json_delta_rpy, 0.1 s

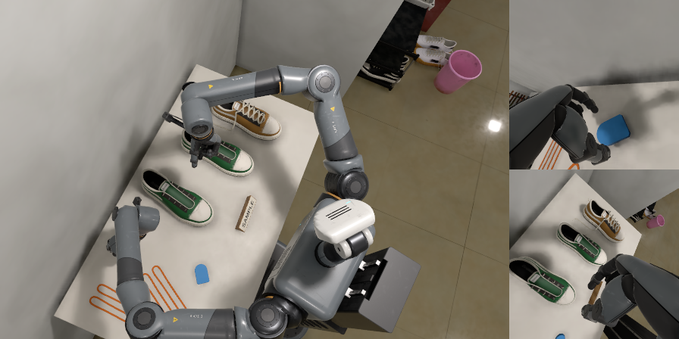R 493 -71 334, -14 56 -81, -6 -83 -56, 16, tips 17 24 124, 25 68 125, 6 44 75, -13 40 67. L 583 251 50, -11 9 -99, -51 -86 -2, 39, tips 16 -8 124, 27 -84 125, 6 -44 75, -13 -40 67. Base. Camera 227 271 1452, 9 -34 -93, -84 -53 11

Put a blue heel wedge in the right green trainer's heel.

{"left": {"position": {"x": -0.8, "y": 0.0, "z": -6.6}}}
